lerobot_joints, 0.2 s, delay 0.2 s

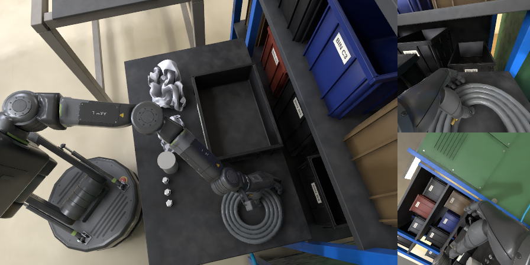R joints 43 48 -25 128 -98 25 -95, 446 -64 373, -10 98 15, 99 10 3, 96, tips 15 -12 123, 21 106 124, 4 106 125, -13 107 122, -28 104 102. L joints 84 36 -99 44 42 -41 116, 756 445 23, 51 -14 -85, -40 -91 -9, 67, tips 15 -8 124, 21 -89 125, 4 -91 125, -12 -84 122, -27 -84 110. Torso joints 200. Camera 645 242 968, -23 27 -93, 84 55 -5
{"right_j1.pos": 43.1, "right_j2.pos": 48.4, "right_j3.pos": -25.4, "right_j4.pos": 127.8, "right_j5.pos": -98.1, "right_j6.pos": 24.7, "right_j7.pos": -95.2, "right_grip.pos": 100, "right_thumb_x.pos": 14.9, "right_thumb_y.pos": -12.0, "right_thumb_z.pos": 123.1, "right_index_x.pos": 21.1, "right_index_y.pos": 105.6, "right_index_z.pos": 124.2, "right_middle_x.pos": 3.9, "right_middle_y.pos": 106.3, "right_middle_z.pos": 125.3, "right_ring_x.pos": -12.6, "right_ring_y.pos": 106.7, "right_ring_z.pos": 121.6, "right_little_x.pos": -28.1, "right_little_y.pos": 104.3, "right_little_z.pos": 102.2, "left_j1.pos": 84.5, "left_j2.pos": 36.2, "left_j3.pos": -99.5, "left_j4.pos": 43.8, "left_j5.pos": 41.8, "left_j6.pos": -40.6, "left_j7.pos": 116.3, "left_grip.pos": 69, "left_thumb_x.pos": 15.1, "left_thumb_y.pos": -8.3, "left_thumb_z.pos": 124.4, "left_index_x.pos": 21.0, "left_index_y.pos": -89.1, "left_index_z.pos": 125.2, "left_middle_x.pos": 4.2, "left_middle_y.pos": -90.9, "left_middle_z.pos": 125.3, "left_ring_x.pos": -12.4, "left_ring_y.pos": -84.3, "left_ring_z.pos": 121.6, "left_little_x.pos": -27.2, "left_little_y.pos": -84.4, "left_little_z.pos": 109.9, "t1.pos": 199.5}

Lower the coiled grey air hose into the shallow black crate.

{"right_j1.pos": 43.1, "right_j2.pos": 48.4, "right_j3.pos": -25.4, "right_j4.pos": 127.8, "right_j5.pos": -98.1, "right_j6.pos": 24.7, "right_j7.pos": -95.2, "right_grip.pos": 100, "right_thumb_x.pos": 14.9, "right_thumb_y.pos": -12.0, "right_thumb_z.pos": 123.1, "right_index_x.pos": 21.1, "right_index_y.pos": 105.6, "right_index_z.pos": 124.3, "right_middle_x.pos": 3.9, "right_middle_y.pos": 106.3, "right_middle_z.pos": 125.3, "right_ring_x.pos": -12.6, "right_ring_y.pos": 106.7, "right_ring_z.pos": 121.6, "right_little_x.pos": -28.1, "right_little_y.pos": 104.3, "right_little_z.pos": 102.2, "left_j1.pos": 85.1, "left_j2.pos": 36.9, "left_j3.pos": -99.3, "left_j4.pos": 45.2, "left_j5.pos": 41.7, "left_j6.pos": -41.4, "left_j7.pos": 116.1, "left_grip.pos": 48, "left_thumb_x.pos": 20.2, "left_thumb_y.pos": -61.1, "left_thumb_z.pos": 107.3, "left_index_x.pos": 20.1, "left_index_y.pos": -57.1, "left_index_z.pos": 121.1, "left_middle_x.pos": 4.2, "left_middle_y.pos": -72.7, "left_middle_z.pos": 123.1, "left_ring_x.pos": -12.5, "left_ring_y.pos": -76.5, "left_ring_z.pos": 120.6, "left_little_x.pos": -27.2, "left_little_y.pos": -85.3, "left_little_z.pos": 109.1, "t1.pos": 199.6}
